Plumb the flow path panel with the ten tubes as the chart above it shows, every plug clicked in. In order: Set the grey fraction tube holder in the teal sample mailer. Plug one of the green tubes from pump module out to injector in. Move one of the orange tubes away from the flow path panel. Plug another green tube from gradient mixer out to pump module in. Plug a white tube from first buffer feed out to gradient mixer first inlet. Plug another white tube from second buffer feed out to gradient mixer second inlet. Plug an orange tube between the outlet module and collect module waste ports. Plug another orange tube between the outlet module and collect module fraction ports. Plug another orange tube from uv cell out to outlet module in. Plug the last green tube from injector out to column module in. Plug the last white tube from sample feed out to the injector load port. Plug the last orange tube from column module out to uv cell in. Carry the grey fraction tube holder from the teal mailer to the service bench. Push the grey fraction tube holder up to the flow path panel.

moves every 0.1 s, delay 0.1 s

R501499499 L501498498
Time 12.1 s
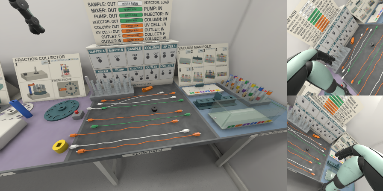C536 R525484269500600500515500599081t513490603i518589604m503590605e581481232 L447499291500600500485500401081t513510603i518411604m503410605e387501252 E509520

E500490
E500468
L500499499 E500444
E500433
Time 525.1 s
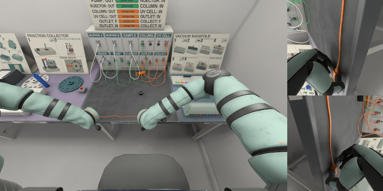C552 R531635313570571490501513599004t515526590i516548591m505536560e561557307 L409635314429570491499487401004t515474590i515451591m506463559e388546289 E500546

Li500503499m500500497
Rm500500497 Lt500496499
Ri501493497
Lm500500498
Rm500500498
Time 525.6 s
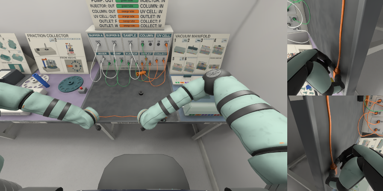C552 R531635313570571490501513599004t515526590i515548591m506537556e561558307 L409635314429570491499487401004t514474590i515451591m506463556e388546289 E500546

R501496499 L501495499e502494502
R500490499 L502489499e500491500
R499485499t501506497i501495498m500501498 L503485499e498490498
R499484499t500504498i500497499 L502484499
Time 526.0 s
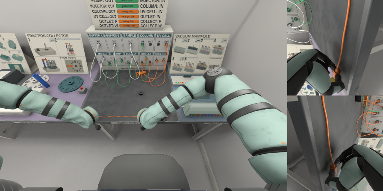C552 R531631313570571490500513599004t515526591i515548592m506537553e560555307 L409631314429570491499487401004t514474590i515451591m506463555e388543288 E500546

R500487499m500501500 L502487499
R500493499 L502493499
hold
hold
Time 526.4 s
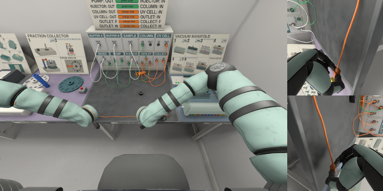C552 R530628313570571490501513599004t515526591i515548592m506538554e560552308 L410628314429570491499487401004t514474590i515451591m506463555e388541288 E500546

hold
R501494499500498499500t501506497i501495497e504501500 L504494499500502500500t501494498i501505498
R501488501500496499500t501507497i501494497 L508488500500504500500t501493497i501507497m500499499
R502479503500493500500t501508497i502493497 L514479503499507500500
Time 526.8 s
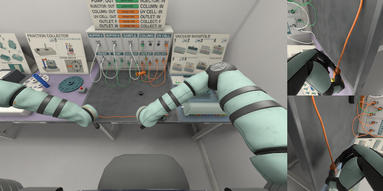C552 R531625313571570493496514599004t515526590i515548592m506538554e561551308 L412625315429570494495487401004t515473590i515451592m506463554e388540287 E500546

R503469504499489499500i501493497m500500499 L520471504497510501500t501492497m500499499
R503462505499486499500 L525465505495512503500m500500499
R502458507499485499500t500509496i501492496e524481496 L528461507492513504500
R503458507499485498500t501510495i502491495e525485494 L528461507490514504500
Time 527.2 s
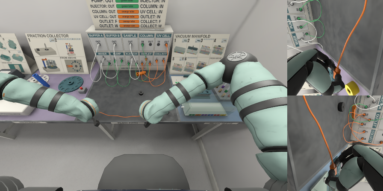C552 R531611317572569505478515596004t515526591i515548592m506538553e570541307 L421612318426568501479479405004t515473591i515451592m506462553e390530288 E500546

R503460507499486498500t501512494i502489494 L527463507489513504500
R502463507499486498500t501513493i502488493 L526464507488512504500
R503466507499486498500t501515492i502487492 L525466506487512503500i501507497
R503468507499486499500t501516491i501486491 L526466507487513502500t501492496i502508496
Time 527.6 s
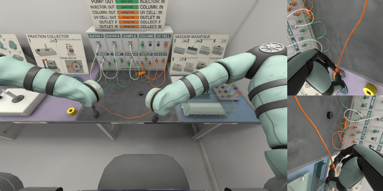C552 R532595321571568520458518589004t515527591i516548592m506538553e580536303 L432597321423564504463461416004t515473591i515451592m506462553e395520288 E500546

R502471508499486499500e524503491 L527467508487513502500
R503474509499486498500e524507491 L529469509488513501500t501490495i502509495
R504475510499485498500e524508490 L531471511489514499500t500488494i501511494
R503478511499484499500e522511490 L533473512491514496500t501487493i501512493
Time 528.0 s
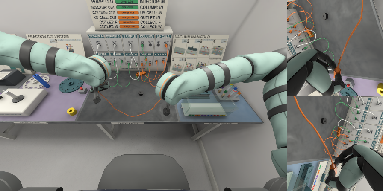C552 R533582326565567536437521575004t515527591i516548592m506538553e591537299 L447582327424565509446445436004t515473591i516451592m506462553e401513289 E500546

R503481512499484499500 L534477512494514495500t501486492i502513492
R503483513499484498500 L534481513497515493500t502484491i503514491
R503486514499484498500 L535485514500515491500t501484491
R503490514500485498500 L533489514503514490500
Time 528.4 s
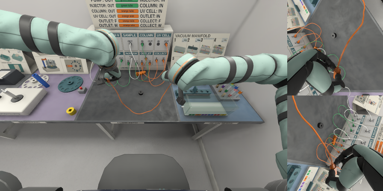C552 R534575332557567547423523560004t515527591i516548592m506538553e600540294 L461575332434572520429449451003t515473591i515452592m506462553e405512291 E500546

R503492513500485498500 L532492513505513489500
R502495512499486499500 L530496512507513489500
R503497513499487499500 L528498512509513489500
R503498513500487499500 L527499512510512489500
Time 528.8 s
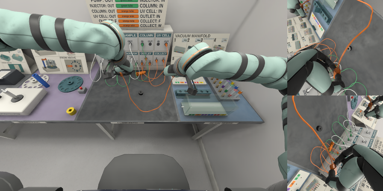C552 R535573339546567559412526540004t515527591i516548592m506538553e605544290 L477573339454579541412468464003t515473591i515452592m506462553e407518295 E500546

R502498512500488499500 L526500512510512490500
R502498512499488498500 L526500512510513490500e502516507
R502499512499487498500t502515492i502487492 L527500512510513490500e503518508
R502499512500487499500t502516491 L528501513510514491500
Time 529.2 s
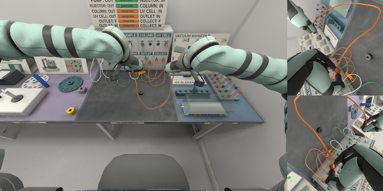C552 R536574346535567566407528522004t515527591i516548592m506538553e608547288 L491573346475577559403485479003t515473591i515452592m506462553e408525298 E500546

R503498513500487499500i503486491 L529501513510514492500
R503499513499487499500t502515492i502487492 L529501513509513494500
R502498512499488499500t502516491i503486491 L526501512507513495500
R502498508500492499500i503486491 L519500509504510497500
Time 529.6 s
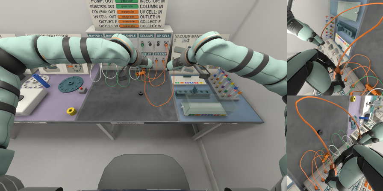C552 R536574351524567570404529506004t516527591i515548592m506538553e609549286 L502573352493572569400494495003t515473591i515452592m506462553e412533302 E500546

R501499504500495499500 L512500504502506498500
R499498501t500512493i502489494 L505500501t501486492i503513493
Rt500508496i501493497 Lt501490495i502509496m500500499
Lt500492496i501507497
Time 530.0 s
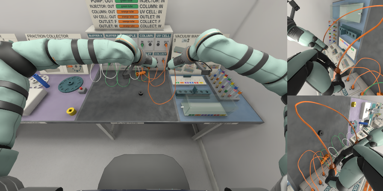C552 R536574353522567571405530501003t515527591i518548592m506538553e609550286 L506573353498571571400496501003t515473591i515452592m506462553e414534303 E500546

Ri499493496
R500499499 Li501507496
hold
L498499498
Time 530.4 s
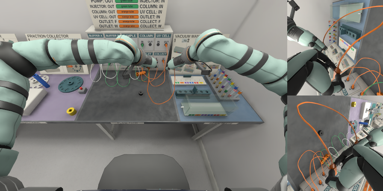C552 R537574353522567571405530501004t515527591i515548592m506538553e609550286 L506574353498571571400496501004t515473591i515451592m506462552e414534303 E500546

hold
hold
hold
hold
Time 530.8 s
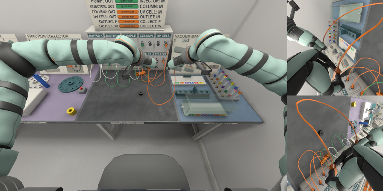C552 R537574353522567571405530501004t515527591i515548592m506538553e609550286 L505574353498571571400496501004t515473591i515451592m506462552e413534303 E500546

B503500500
B513499500
B526498499
B539498499
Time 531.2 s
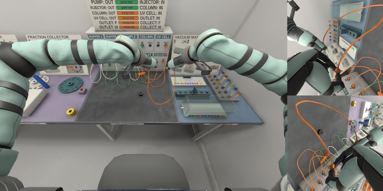C551 R537573354522567571405530502004t515527591i515548592m506538553e609550288 L505573354498570571400496501004t515473591i515451592m506462552e414535304 E500546

B547497499
B551496498
B551497498
B546498499
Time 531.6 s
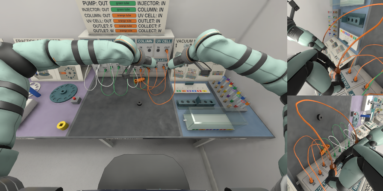C552 R537575353522568570405530501004t515527591i515548592m506538553e609550285 L505574353497571570400496501004t515473591i515451592m506462552e413534302 E500546

B537498499
B525498499
B512499500
hold
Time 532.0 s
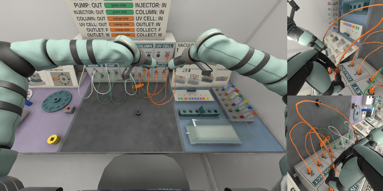C552 R537574351522567571405530501004t515527591i515548592m506538553e610549284 L505574352497571570400496501004t515473591i515451592m506462552e413534301 E500546

L499497495
hold
hold
hold
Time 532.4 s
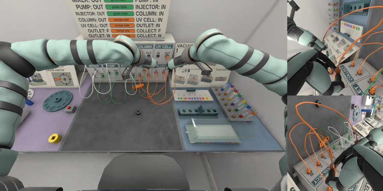C552 R537574353522567571405530501004t515527591i515548592m506538553e609550287 L505573353498571571400496501004t515473591i515451592m506462552e413535304 E500546

hold
hold
hold
hold
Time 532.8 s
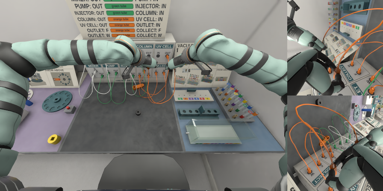C552 R537574353522567571405530501004t515527591i515548592m506538553e609550286 L505574353498571571400496501004t515473591i515451592m506462552e413534303 E500546

hold
hold
hold
hold
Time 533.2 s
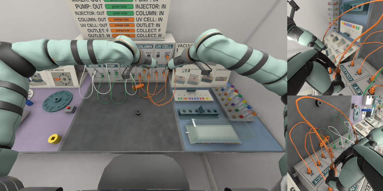C552 R537574353522567571405530501004t515527591i515548592m506538553e609550286 L505574353497571571400496501004t515473591i515451592m506462552e413535303 E500546

hold
hold
hold
hold
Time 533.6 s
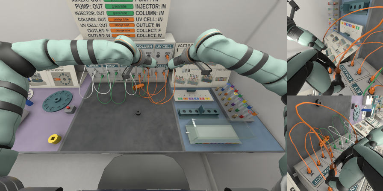C552 R537574353522567571405530501004t515527591i515548592m506538553e609550286 L505574353497571571400496501004t515473591i515451592m506462552e413534303 E500546

hold
hold
hold
hold
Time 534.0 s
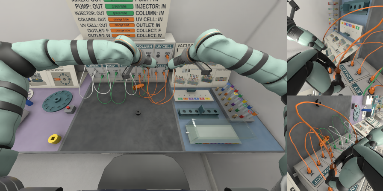C552 R537574353522567571405530501004t515527591i515548592m506538553e609550286 L505574353497571571400496501004t515473591i515451592m506462552e413534303 E500546

hold
hold
hold
L500499499
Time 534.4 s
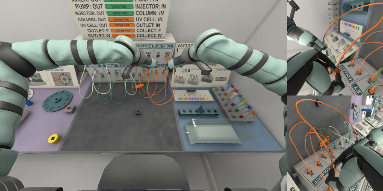C552 R537574353522567571405530501004t515527591i515548592m506538553e609550286 L505574353497571571400496501004t515473591i515451592m506462552e413534303 E500546

R498498499 L502498503
R497498500 L505498508
R496499501 L505501518
R495499501 L503505528
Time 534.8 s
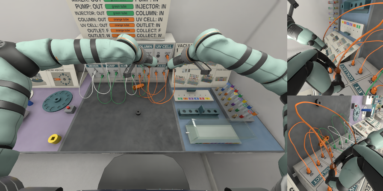C552 R536574353522567571405530501004t515527591i515548592m506538553e608550287 L507574358497571570400496501004t515473591i515451592m506462552e416535304 E500546

R493498502 L501508537
R491498503 L500509541t501490495i502509495m500500501
R492498503500499500500 L499508538t501488494i502511494
R494498501 L499505531t501487493i502512493
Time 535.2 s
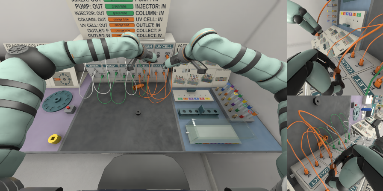C552 R532574355521567571405530500004t515527591i515548592m506538553e606550289 L508579377497571570400496501003t515473591i515452592m506462553e424540306 E500546

R496498500 L499502521t501485492i502513492
R497498500 L500500512t501484491i502514491
L500499505t501486492i500513492
Lt501491495i499509495m500500499
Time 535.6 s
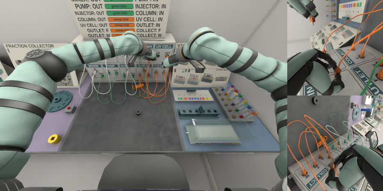C552 R531574355521567571405530500004t515527591i515548592m506538553e605550290 L508580382497571570400496501003t514473591i517452592m506462553e428542308 E500546

Lt501493496i500507496
hold
Lt501492496
hold
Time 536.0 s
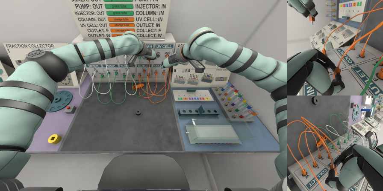C552 R532574355521567571405530500004t515527591i515548592m506538553e605550290 L508580382498571571400496501004t515473591i515452592m506462552e428542308 E500546

R498498498
L499497499
R498498499
L499498498
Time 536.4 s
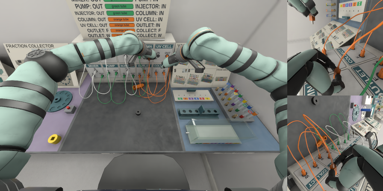C552 R531574355521567571405530500004t515527591i515548592m506538553e605550290 L508579382497571571400496501004t515473591i515452592m506462552e428542308 E500546

hold
hold
hold
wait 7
L499499500
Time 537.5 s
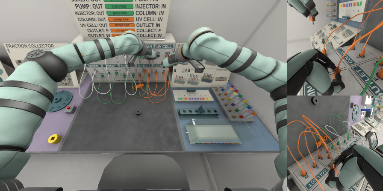C552 R531574355521567571405530500004t515527591i515548592m506538553e605550290 L508579382497571571400496501004t515473591i515452592m506462552e428542308 E500546

L499499501
L499499501
L499498501
L499498501
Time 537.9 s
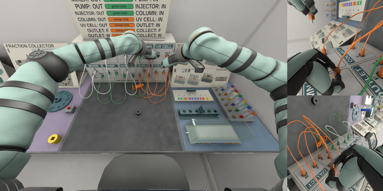C552 R531574355521567571405530500004t515527591i515548592m506538553e605550290 L508580383497571570400496501004t515473591i515452592m506462552e429543308 E500546

L499498501
L499499502
L499499502
L499498502
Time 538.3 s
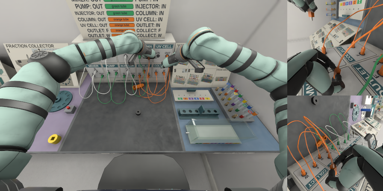C552 R531574355521567571405530500004t515527591i515548592m506538553e605550291 L508580385498571570400496501004t515473591i515452592m506462552e430543308 E500546

L499497502501500500500t500490495i501508496m500500501
L499498501505500500500t500489494i502509495
L498499501510500500500t500487494i502511494
L498500500514500500500t500486493i502512493
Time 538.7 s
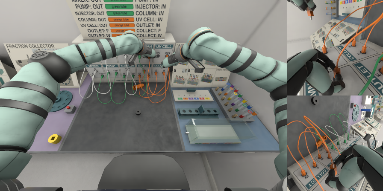C552 R531574356521567571405530500004t515527591i515548592m506538553e604550291 L508579386498565576400496500003t516473590i517452592m506462553e429544308 E500546

L499500500516501500500t500485492i501513492
L499500499517501500500t501484491i500514491
L499500499517501500500
L499499500515501500500
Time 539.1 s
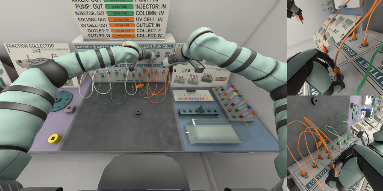C552 R531574356521567571405530500004t515527591i515548592m506538553e604550291 L508579386499543590400496501003t516473590i516452592m506462553e424551307 E500546

L499498500513500500500
L499498500508500500500
hold
hold
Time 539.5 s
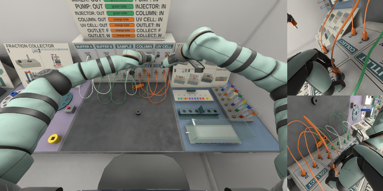C552 R531574356521567571405530500004t515527591i515548592m506538553e605550291 L508579386499534594400496500003t517473591i515452592m506462553e423557306 E500546

L498497500500502500500t500481489i503516489
L498497501500504500500t501475483i505521483
L498498502t501475482i505522482
L498498503t502474481i505523481
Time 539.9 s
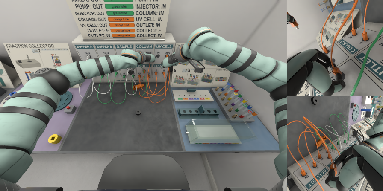C552 R531574356521567571405530500004t515527591i515548592m506538553e605550291 L508579386502534594400496504003t517473590i516452592m506462553e422556307 E500546

L498498504
L498499505500500501500
L499499506500500508500
L499500506500500515500e513470504
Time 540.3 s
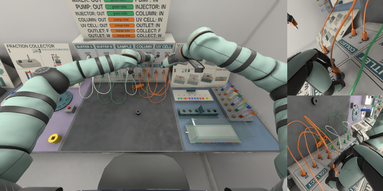C552 R531573356521567571405530501004t515527591i515548592m506538553e605550291 L508579387500534594401488504003t517472591i516452592m506462553e424553308 E500546

L499500505500500518500e517467504
L499500506500500518500e518470502
L499500506500500518500
L498500506500499518500
